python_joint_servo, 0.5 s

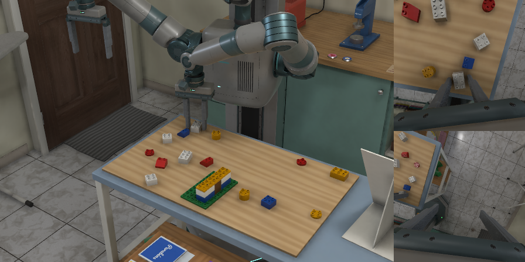R joints -5 126 31 105 -48 100 -149, 420 -432 270, 0 0 -100, 0 -100 0, 128. L joints 126 5 -108 122 -63 62 111, 381 -56 27, 0 1 -100, 12 -99 -1, 50. Torso joints 531. Base. Camera 1887 648 1009, -78 -36 -52, -41 91 -3
right.servo_j([-0.094, 2.202, 0.547, 1.824, -0.844, 1.751, -2.609])
right.gripper.move(0.128)
left.servo_j([2.205, 0.090, -1.877, 2.124, -1.101, 1.082, 1.931])
left.gripper.move(0.050)
torso.move(0.531)
base.move(0.000, 0.000, 0.000)

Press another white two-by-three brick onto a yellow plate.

left.servo_j([2.205, 0.094, -1.876, 2.130, -1.107, 1.075, 1.935])
left.gripper.move(0.018)
